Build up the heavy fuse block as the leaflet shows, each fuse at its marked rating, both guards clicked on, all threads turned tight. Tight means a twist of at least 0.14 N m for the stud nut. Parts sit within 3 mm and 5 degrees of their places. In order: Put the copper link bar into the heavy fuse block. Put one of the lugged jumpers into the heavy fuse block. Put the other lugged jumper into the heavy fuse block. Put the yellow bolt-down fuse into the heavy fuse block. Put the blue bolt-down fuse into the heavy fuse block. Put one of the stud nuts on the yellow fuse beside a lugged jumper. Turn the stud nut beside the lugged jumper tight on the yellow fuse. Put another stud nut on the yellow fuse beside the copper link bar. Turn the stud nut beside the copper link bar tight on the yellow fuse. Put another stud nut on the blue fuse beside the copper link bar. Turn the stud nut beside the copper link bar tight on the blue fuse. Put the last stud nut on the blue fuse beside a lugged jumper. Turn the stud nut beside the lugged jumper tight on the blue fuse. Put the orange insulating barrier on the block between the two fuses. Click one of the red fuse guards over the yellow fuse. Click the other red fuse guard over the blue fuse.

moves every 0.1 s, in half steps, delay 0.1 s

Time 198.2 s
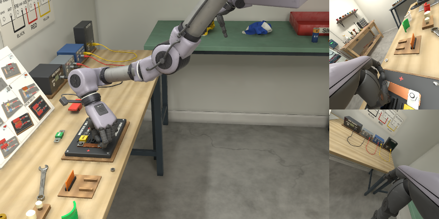C527 R554632700500600500414500550096t515488623i526605624m505606625r484606622l460602603e650567658 L443670518499600500434500575005t516468608i522439610m505457574r489460566l473462559e501596521

hold
L500500500
Lt499500501
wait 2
L501500501500502500500t500498500i500503500
L501502501500506500500t500495500i500505500
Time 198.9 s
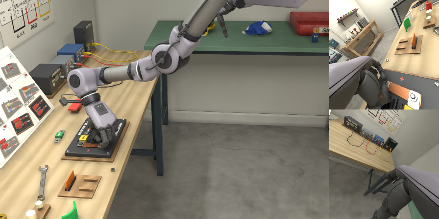C527 R555632700500600500414500550096t515488623i526605624m505606625r484606622l460602603e650567658 L443670518500600500433500575005t515468609i522439610m505457574r489460566l473462559e501596521

L501502501500512500500i499506500
L501502499499522499500t500501500i500506500
L503502497500560500500t500499498i500503498
L500504497500598500500t501496497i500504497m500500498r500500499l500500499
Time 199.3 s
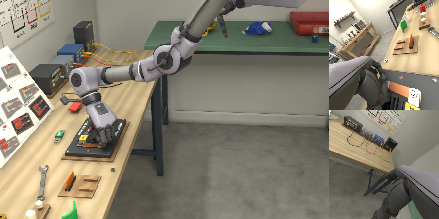C527 R554632700500600500414500550096t515488623i526605624m505606625r484606622l460602603e650567658 L443669518500600500440500580001t515466609i522443611m505457574r489460566l473462559e502597521

L501504499500618500500t501494498i500504497m500500497r500500497l500500498
L500504497500622500500t501493498
L500504497500622500500i500506497m500500497r500500497l500500498
L500504497499624501500t501493497m500500497r500499498l500500498
